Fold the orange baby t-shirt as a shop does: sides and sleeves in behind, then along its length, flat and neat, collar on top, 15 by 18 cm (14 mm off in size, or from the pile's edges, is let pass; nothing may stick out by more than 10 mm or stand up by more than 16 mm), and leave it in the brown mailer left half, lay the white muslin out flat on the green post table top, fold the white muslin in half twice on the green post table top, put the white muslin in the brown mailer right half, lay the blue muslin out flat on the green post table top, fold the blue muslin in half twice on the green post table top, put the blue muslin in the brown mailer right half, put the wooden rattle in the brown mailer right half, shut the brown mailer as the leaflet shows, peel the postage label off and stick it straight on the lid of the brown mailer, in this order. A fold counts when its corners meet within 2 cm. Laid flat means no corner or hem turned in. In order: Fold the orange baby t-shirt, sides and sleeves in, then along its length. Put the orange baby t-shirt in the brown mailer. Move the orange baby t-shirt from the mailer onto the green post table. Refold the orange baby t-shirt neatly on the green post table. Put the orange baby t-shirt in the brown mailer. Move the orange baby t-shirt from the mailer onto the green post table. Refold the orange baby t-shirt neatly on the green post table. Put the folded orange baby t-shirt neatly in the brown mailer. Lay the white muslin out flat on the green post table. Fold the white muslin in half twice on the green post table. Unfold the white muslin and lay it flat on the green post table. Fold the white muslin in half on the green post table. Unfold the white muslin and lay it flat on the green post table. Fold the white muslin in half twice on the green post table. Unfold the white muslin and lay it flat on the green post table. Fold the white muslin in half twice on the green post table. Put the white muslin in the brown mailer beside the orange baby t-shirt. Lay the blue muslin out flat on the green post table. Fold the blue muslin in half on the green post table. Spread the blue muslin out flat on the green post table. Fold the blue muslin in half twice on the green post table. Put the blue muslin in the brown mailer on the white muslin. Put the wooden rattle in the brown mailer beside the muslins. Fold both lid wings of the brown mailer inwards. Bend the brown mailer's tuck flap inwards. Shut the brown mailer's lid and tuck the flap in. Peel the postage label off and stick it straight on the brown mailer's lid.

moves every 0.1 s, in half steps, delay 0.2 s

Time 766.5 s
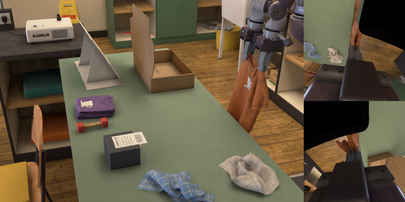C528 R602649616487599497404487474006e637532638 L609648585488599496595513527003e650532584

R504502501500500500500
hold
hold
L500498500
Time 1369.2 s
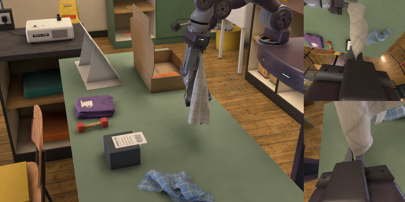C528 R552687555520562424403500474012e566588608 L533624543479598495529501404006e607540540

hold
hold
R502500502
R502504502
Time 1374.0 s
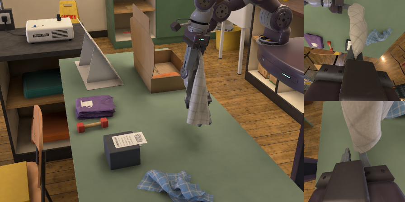C528 R552689556520562424403499474027e566589609 L533624543479598494529501404006e607540541

hold
hold
hold
R502498502500500500492
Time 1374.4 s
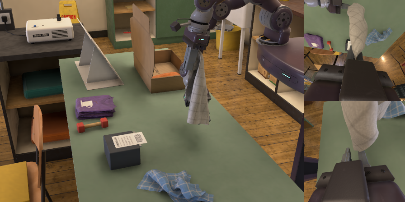C528 R552688557520562424403499474025e566588609 L533624543479598494529501404006e607540540

hold
hold
hold
R502498500500500500492
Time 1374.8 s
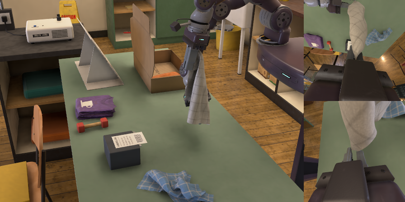C528 R552688558520562424404499474017e566588609 L533624543479598494529501404006e607540540

hold
hold
hold
R504498499500500500495
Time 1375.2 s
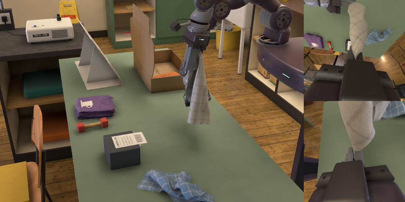C528 R552688558520562424404499474008e566588609 L533624543479598494529501404006e607540541

hold
hold
hold
hold
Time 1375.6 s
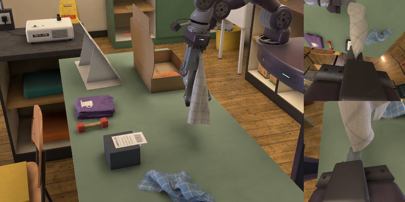C528 R552688557520562424404500474002e566588609 L533624543479598494529501404006e607540540

hold
hold
hold
hold
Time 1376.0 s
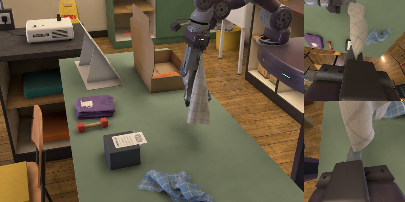C528 R552688557520562424403500474002e566588609 L533624543479598494529501404006e607540541

hold
hold
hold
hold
